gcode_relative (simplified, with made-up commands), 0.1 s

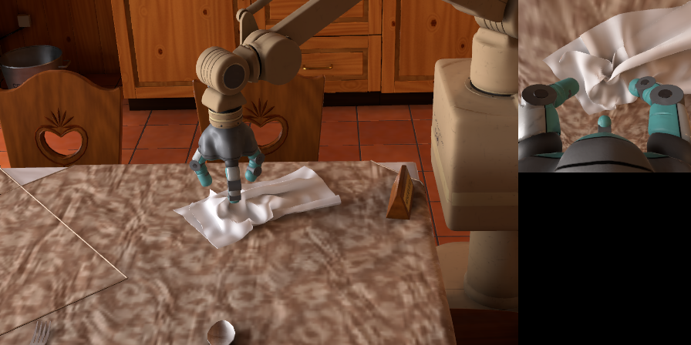R 608 463 843, 1 0 -100, -96 29 -1, 74, tips 0 -48 119, 41 23 119, -41 24 120. Camera 424 1849 1603, 8 -88 -47, -100 -7 -5

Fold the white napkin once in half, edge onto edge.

G91 G1 X-0.2 Y-1.6 Z-8.7 A-0.1 B-0.1 C3.3 S74.3
M100 (thumb) 0.0 -4.6 0.7
M100 (index) 5.4 3.1 0.8
M100 (middle) -4.4 3.1 0.8
